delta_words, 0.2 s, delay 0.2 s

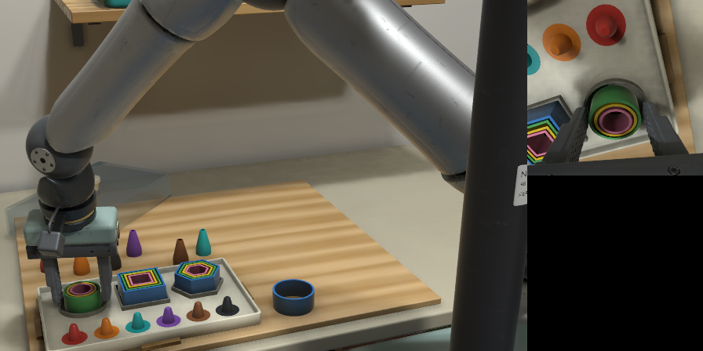R -245 494 895, -2 98 20, -100 0 -8, 54. Base. Camera 537, 0 35 94, 100 0 0

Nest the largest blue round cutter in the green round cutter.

R right 7 up 35 cw 1 open 5
